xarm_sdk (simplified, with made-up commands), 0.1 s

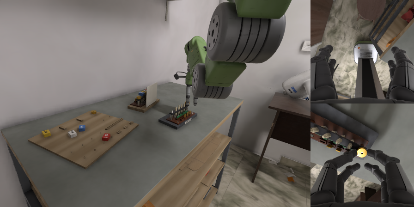R 121 -670 74, -6 0 -100, -4 -100 0, 17, tips 19 -17 147, 18 17 147, -18 12 146, -18 -13 146. L 452 79 190, 0 0 -100, 0 -100 0, 126, tips 18 74 147, 18 -74 147, -18 -74 147, -18 74 147. Base. Camera 190 102 357, 13 -92 -37, -99 -16 6
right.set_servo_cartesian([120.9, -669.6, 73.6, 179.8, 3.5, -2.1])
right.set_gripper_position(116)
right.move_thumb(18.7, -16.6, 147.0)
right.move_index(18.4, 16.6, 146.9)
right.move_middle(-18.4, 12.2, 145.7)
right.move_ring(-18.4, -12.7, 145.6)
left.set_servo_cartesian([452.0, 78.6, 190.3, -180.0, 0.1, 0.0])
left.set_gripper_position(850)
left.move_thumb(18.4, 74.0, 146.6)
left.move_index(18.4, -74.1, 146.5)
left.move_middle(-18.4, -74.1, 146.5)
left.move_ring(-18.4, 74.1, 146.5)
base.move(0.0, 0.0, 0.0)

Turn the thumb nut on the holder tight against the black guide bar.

right.set_servo_cartesian([120.8, -670.3, 73.6, 179.9, 3.5, -1.1])
right.set_gripper_position(96)
right.move_thumb(18.7, -15.6, 147.0)
right.move_index(18.4, 15.6, 146.9)
right.move_middle(-18.4, 12.6, 145.8)
right.move_ring(-18.4, -13.0, 145.7)
left.set_servo_cartesian([452.0, 78.5, 190.3, -180.0, 0.0, 0.0])
base.move(0.1, 0.0, 0.0)
